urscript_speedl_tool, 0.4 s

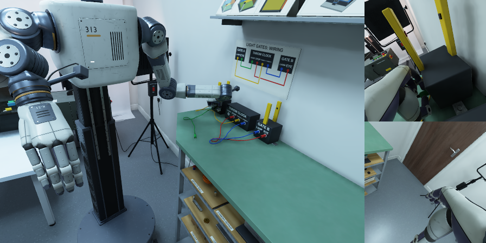R -228 284 339, 0 100 0, 67 0 -75, 96, tips 15 -12 123, 21 106 124, 4 106 125, -13 107 122, -28 104 102. L 244 514 1236, 14 95 26, 50 16 -85, 5, tips 14 -32 106, 18 -60 108, 6 -45 63, -10 -43 56, -22 -42 51. Base. Camera 546, 2 45 90, 100 -5 0

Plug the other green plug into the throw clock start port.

speedl(in_tool([0.000, 0.000, 0.000, 0.00, 0.00, 0.00]), a=5) # right
rq_move(0) # right
set_thumb([0.000, 0.000, 0.000]) # right
set_index([0.000, 0.000, 0.000]) # right
set_middle([0.000, 0.000, 0.000]) # right
set_ring([0.000, 0.000, 0.000]) # right
set_little([0.000, 0.000, 0.000]) # right
speedl(in_tool([-0.064, 0.032, -0.079, -0.17, 0.04, 0.50]), a=5) # left
rq_move(229) # left
set_thumb([0.006, 0.007, 0.000]) # left
set_index([-0.003, -0.012, 0.000]) # left
set_middle([0.000, 0.004, 0.023]) # left
set_ring([0.001, 0.005, 0.017]) # left
set_little([0.000, 0.005, 0.015]) # left
set_base([0.000, -0.001, 0.000])
